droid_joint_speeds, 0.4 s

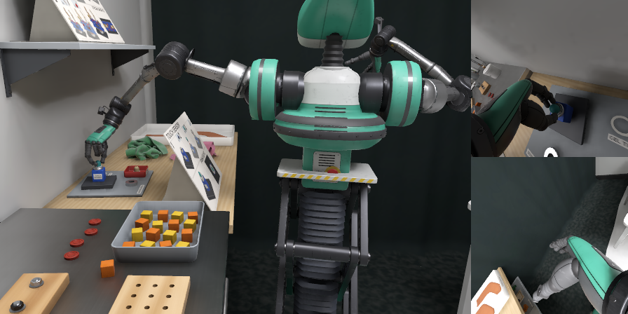R joints 83 53 -46 123 -116 91 -40, 497 -124 433, 50 72 -48, 60 -69 -41, 96, tips 15 -12 123, 21 106 124, 4 106 125, -13 107 122, -28 104 102. L joints 21 114 -79 67 102 -63 113, 32 816 103, 0 0 -100, 89 -46 0, 18, tips 15 -29 124, 24 -62 126, 6 -62 125, -10 -42 56, -22 -42 51. Torso joints 320. Base. Camera -1201 59 507, 94 18 -27, 19 -98 1

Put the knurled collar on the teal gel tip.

[0.00, 0.00, 0.00, 0.00, 0.00, 0.00, 0.00, 0.00, 0.000, 0.000, 0.000, 0.000, 0.000, 0.000, 0.000, 0.000, 0.000, 0.000, 0.000, 0.000, 0.000, 0.000, 0.000, -0.01, 0.26, 0.08, 0.40, -0.04, -0.07, 0.17, 0.46, 0.000, 0.043, 0.000, -0.001, -0.045, 0.000, 0.000, -0.045, 0.000, 0.001, 0.005, 0.015, -0.001, 0.003, 0.013, 0.000, 0.000, 0.000, 0.000]
